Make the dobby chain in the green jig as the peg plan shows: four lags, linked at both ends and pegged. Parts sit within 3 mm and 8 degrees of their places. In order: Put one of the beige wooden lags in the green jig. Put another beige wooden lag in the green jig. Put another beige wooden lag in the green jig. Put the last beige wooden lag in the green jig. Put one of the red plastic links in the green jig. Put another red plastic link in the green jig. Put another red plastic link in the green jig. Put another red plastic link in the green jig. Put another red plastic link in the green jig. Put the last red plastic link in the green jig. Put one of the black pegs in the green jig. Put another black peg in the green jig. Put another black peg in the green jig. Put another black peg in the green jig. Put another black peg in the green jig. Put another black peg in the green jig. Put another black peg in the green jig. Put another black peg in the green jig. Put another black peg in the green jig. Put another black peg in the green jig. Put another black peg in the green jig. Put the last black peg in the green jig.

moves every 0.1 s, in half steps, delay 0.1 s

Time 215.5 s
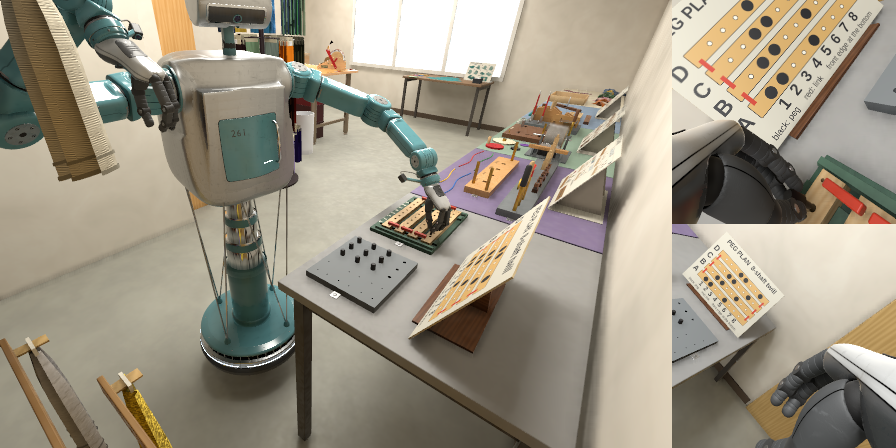C530 R420540408500600500588500452033t515523624i524571625m506570625e347541411 L588636484498600498444501583005t515464624i524443625m506443625e541562563

L500512500
L500512500
L500512500
L500512500
L500512500
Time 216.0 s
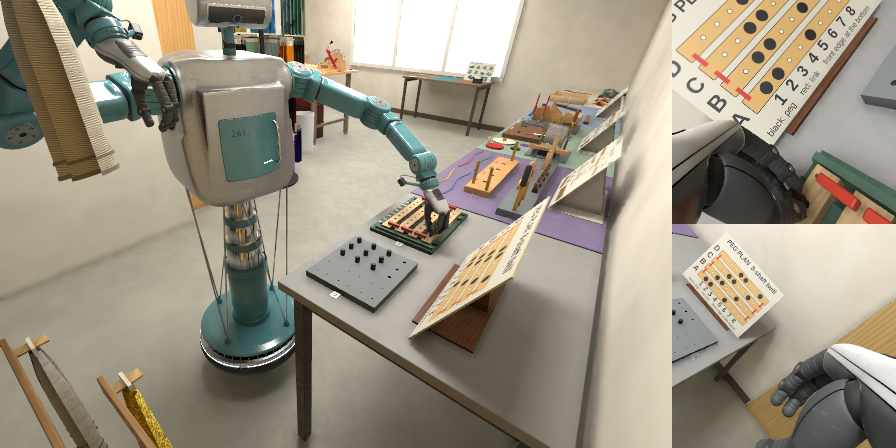C530 R420540408500600500588500452033t515523624i524571625m506570625e347541411 L588640484498600498444501583005t515464624i524443625m506443625e541564561

L500514500
hold
hold
L502500500
hold
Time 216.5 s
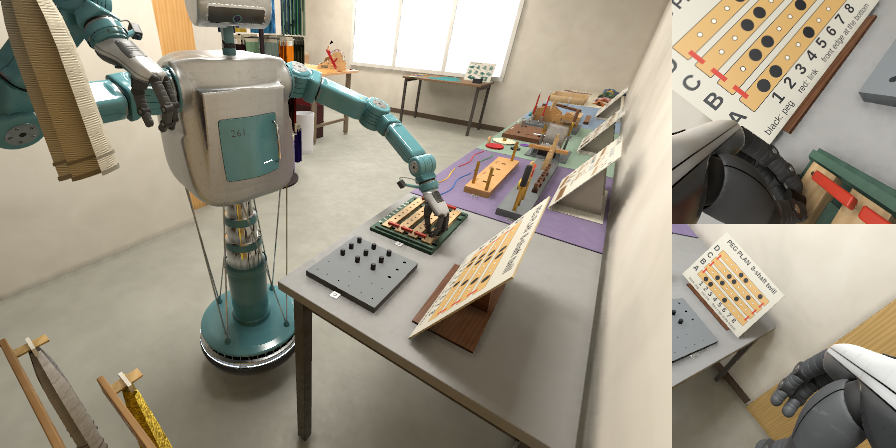C530 R420540408500600500588500452033t515523624i524571625m506570625e347541411 L588641484498600498444501583006t515464625i524443625m506444625e541564561

hold
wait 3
Lt501493498i499504499m500502499
Lt500499500i500501500m500501500
Lt500501500i500499500m500499500
Lt500502500i500498500m500498500
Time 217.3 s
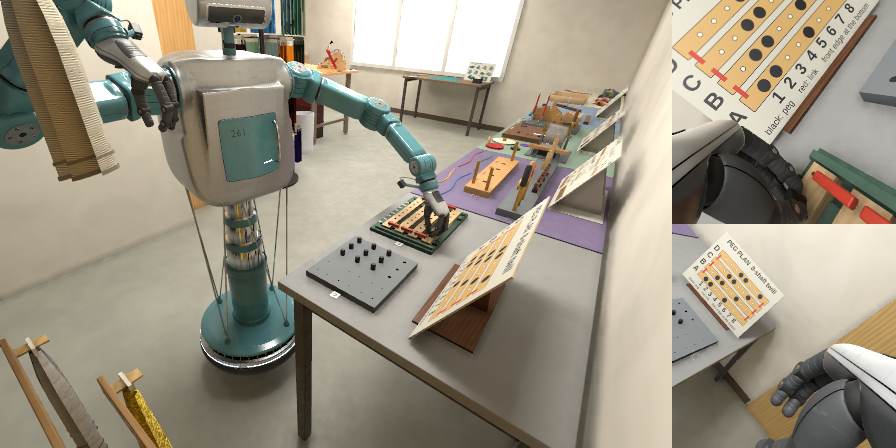C530 R420540408500600500588500452033t515523624i524571625m506570625e347541411 L588641484498600498444501583007t516465625i524442626m506444625e541564561

Li500497500m500497500
Lt500502500i500497500m500496500
Lt500507499i500493499m500492500
L498500500t500506499i500495500
Lt500504500
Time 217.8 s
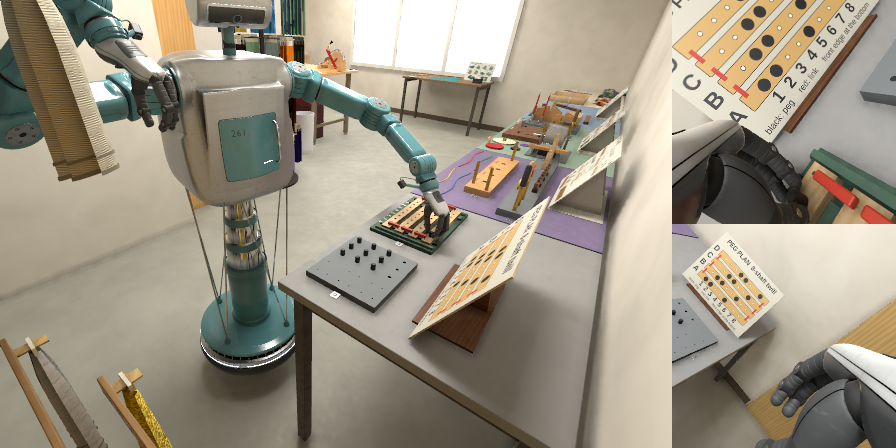C530 R420540408500600500588500452033t515523624i524571625m506570625e347541411 L588641484498600498444501583019t515470625i524436625m506437625e541564561

Lt500501500
L500486500
L500464500t500499500
L493458495t500501500i500499500m500499500
L478472486
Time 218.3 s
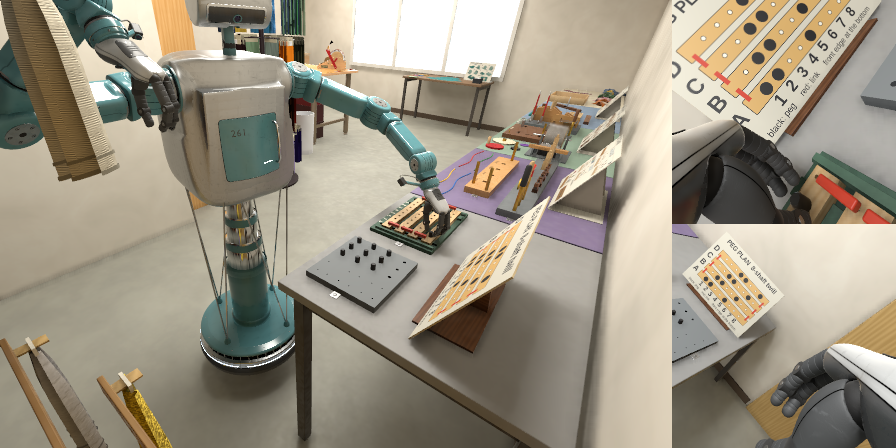C530 R420540408500600500588500452033t515523624i524571625m506570625e347541411 L588638484498600498444501583023t515473624i524434626m506434625e541563562

L460492473
L442502461
L428506450502498498500
L418506445
L415506442
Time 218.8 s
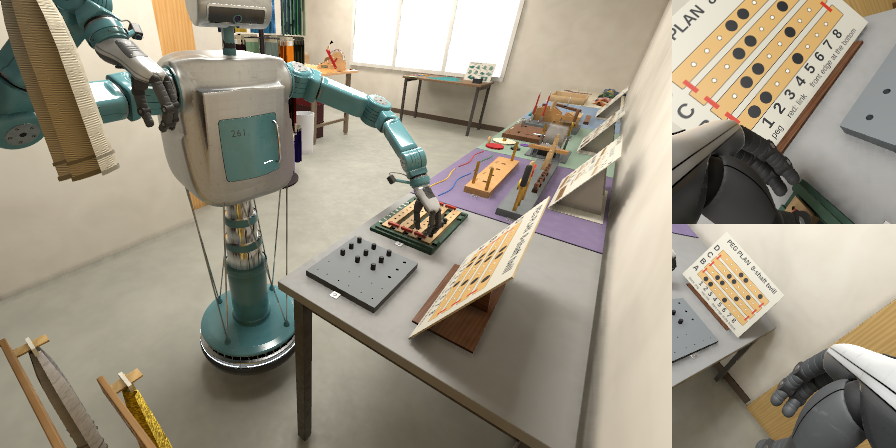C530 R420540408500600500588500452033t515523624i524571625m506570625e347541411 L574635474499600499443500582025t515474624i524433626m506433625e541563560

L415506442e492516464
L420506447500500498500e491514460
L429504453
L444504463
L464504475502500500500
